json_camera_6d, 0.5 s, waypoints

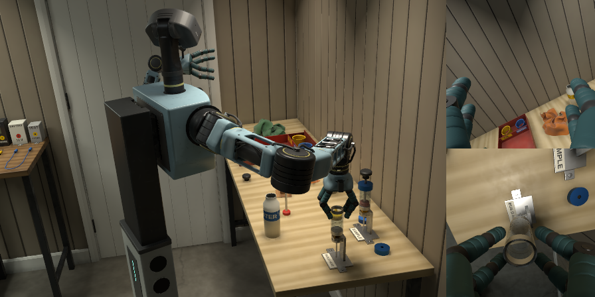R 343 189 1386, 8 92 38, 100 -5 -9, 33, tips 18 -25 131, 19 24 131, -19 24 131, -19 -24 131. L -48 -342 1872, 100 0 -1, 0 74 -67, 112, tips 19 66 131, 19 -66 131, -19 -66 131, -19 66 131. Base. Camera 902, -8 -92 -38
{"right": {"position": [0.343, 0.189, 1.386], "rotation": [0.063, -0.382, 0.922, 0.995, -0.047, -0.088], "gripper": 0.033, "thumb": [0.018, -0.025, 0.131], "index": [0.019, 0.024, 0.131], "middle": [-0.019, 0.024, 0.131], "ring": [-0.019, -0.024, 0.131]}, "left": {"position": [-0.048, -0.342, 1.872], "rotation": [-0.007, -0.673, -0.740, -0.005, 0.740, -0.673], "gripper": 0.112, "thumb": [0.019, 0.066, 0.131], "index": [0.019, -0.066, 0.131], "middle": [-0.019, -0.066, 0.131], "ring": [-0.019, 0.066, 0.131]}, "base": [0.000, 0.000, 0.000]}

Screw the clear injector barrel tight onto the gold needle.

{"right": {"position": [0.343, 0.189, 1.385], "rotation": [-0.899, -0.101, 0.426, 0.431, -0.372, 0.822], "gripper": 0.033, "thumb": [0.018, -0.025, 0.131], "index": [0.019, 0.025, 0.131], "middle": [-0.019, 0.025, 0.131], "ring": [-0.019, -0.024, 0.131]}, "left": {"position": [-0.048, -0.342, 1.872], "rotation": [-0.008, -0.672, -0.740, -0.005, 0.740, -0.672], "gripper": 0.112, "thumb": [0.019, 0.066, 0.131], "index": [0.019, -0.066, 0.131], "middle": [-0.019, -0.066, 0.131], "ring": [-0.019, 0.066, 0.131]}, "base": [0.000, 0.000, 0.000]}
